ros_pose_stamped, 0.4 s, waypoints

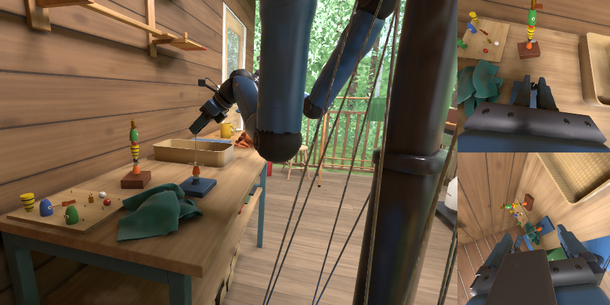R 581 -122 307, 17 77 -62, 0 -63 -78, 94. L 467 162 222, 61 36 -71, 50 -86 0, 17. Base. Camera -250 645 348, 73 -65 -24, -66 -75 2
right_pose: {position: {x: 0.5806, y: -0.1215, z: 0.3074}, orientation: {x: -0.899, y: 0.037, z: -0.080, w: 0.430}}
right_gripper: {position: 0.0940}
left_pose: {position: {x: 0.4670, y: 0.1616, z: 0.2223}, orientation: {x: -0.892, y: -0.240, z: -0.370, w: 0.102}}
left_gripper: {position: 0.0168}
base: {forward: 0.0000, left: 0.0000, turn_left: 0.000}

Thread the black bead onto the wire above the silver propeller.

right_pose: {position: {x: 0.5808, y: -0.1215, z: 0.3073}, orientation: {x: -0.899, y: 0.037, z: -0.079, w: 0.430}}
left_pose: {position: {x: 0.4666, y: 0.1615, z: 0.1576}, orientation: {x: -0.892, y: -0.239, z: -0.370, w: 0.101}}
left_gripper: {position: 0.0092}
base: {forward: 0.0000, left: 0.0002, turn_left: 0.000}
